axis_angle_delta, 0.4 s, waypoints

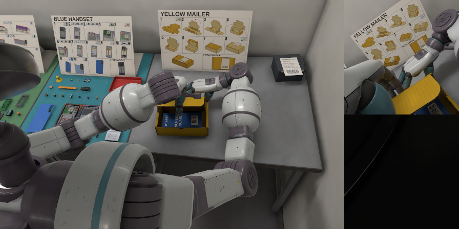R 689 -232 37, -6 50 -87, -10 86 50, 39, tips 21 28 153, 30 88 155, 6 88 154. L 574 -210 166, 2 0 -100, -100 -5 -2, 66, tips 21 -15 153, 30 -102 154, 6 -102 154. Base. Camera -84 -364 986, 58 17 -79, 16 -98 -10

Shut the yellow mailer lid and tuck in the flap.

right position: 0.0 0.0 0.0; rotation: 0.85 -0.06 0.52 0.1; thumb: 0.0 0.1 0.0; index: 0.0 0.0 0.0; middle: 0.0 0.0 0.0
left position: -0.7 0.0 -0.8; rotation: -0.10 0.99 0.05 0.7; gripper: 6.6; thumb: 0.0 0.1 0.0; index: -0.1 0.2 0.1; middle: -0.1 0.1 0.1
base: 0.0 0.0 0.0
